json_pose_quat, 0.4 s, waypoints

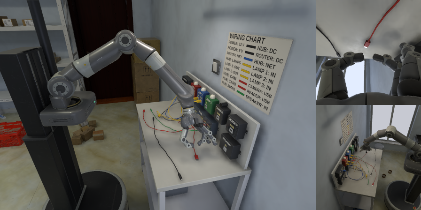R 736 -151 67, 18 -44 -88, 95 30 4, 22, tips 0 -24 158, 30 95 177, 0 22 160, -30 94 177. Camera 507 -860 671, 4 89 -45, 100 -4 -1
{"arm": {"position": [0.736, -0.151, 0.067], "rotation": [0.211, 0.577, 0.778, -0.128], "gripper": 0.022, "thumb": [0.000, -0.024, 0.158], "index": [0.030, 0.095, 0.177], "middle": [0.000, 0.022, 0.160], "ring": [-0.030, 0.094, 0.177]}}

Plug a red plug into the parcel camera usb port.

{"arm": {"position": [0.740, -0.151, 0.066], "rotation": [0.223, 0.571, 0.779, -0.135], "index": [0.030, 0.094, 0.176], "ring": [-0.030, 0.094, 0.176]}}
